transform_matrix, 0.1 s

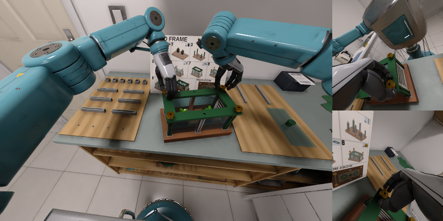R 588 -188 978, 0 0 -100, 31 -95 0, 31, tips 15 24 124, 24 70 125, 6 70 125. L 535 44 976, -1 0 -100, 78 63 -1, 31, tips 15 -24 124, 24 -70 126, 6 -69 125. Base. Head 6 49. Camera 190 8 1257, 66 7 -75, 10 -100 0
right matrix: 0.952 0.305 -0.001 0.588 0.305 -0.952 -0.001 -0.188 -0.001 0.001 -1.000 0.978; gripper: 0.031; thumb: 0.015 0.024 0.124; index: 0.024 0.070 0.125; middle: 0.006 0.070 0.125
left matrix: -0.628 0.778 -0.007 0.535 0.778 0.628 -0.002 0.044 0.003 -0.007 -1.000 0.976; gripper: 0.031; thumb: 0.015 -0.024 0.124; index: 0.024 -0.070 0.126; middle: 0.006 -0.069 0.125
base: 0.000 0.000 0.000
head: 0.100 0.851

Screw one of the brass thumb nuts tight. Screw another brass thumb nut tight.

right matrix: 0.950 0.313 -0.001 0.588 0.313 -0.950 -0.001 -0.188 -0.001 0.001 -1.000 0.978; gripper: 0.032; index: 0.024 0.071 0.125; middle: 0.006 0.071 0.125
left matrix: -0.642 0.767 -0.007 0.535 0.767 0.642 -0.002 0.044 0.003 -0.007 -1.000 0.977; gripper: 0.032; index: 0.024 -0.071 0.126; middle: 0.006 -0.070 0.125
head: 0.102 0.848
